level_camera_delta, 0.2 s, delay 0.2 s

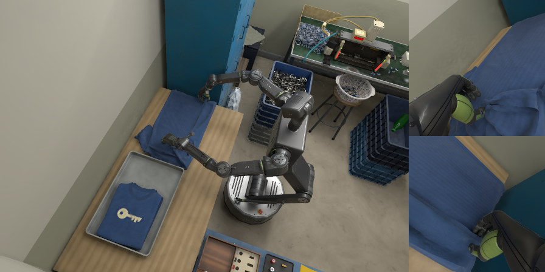R 160 1646 1367, 34 93 -11, -89 36 29, 26, tips 15 26 124, 21 67 125, 4 67 125, -13 68 122, -28 70 110. L -84 1640 971, -14 98 12, 72 18 -67, 25, tips 15 -27 124, 21 -67 125, 4 -67 125, -13 -68 122, -28 -70 109. Base. Camera 2490, 8 84 53, 100 -9 0

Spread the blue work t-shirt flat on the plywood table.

R490447494507500519509t500495500i500505500m500505500r500505500l500505500 L505447487500500500506t500503500i500498500m500497500r500498500l500498500 B500500500
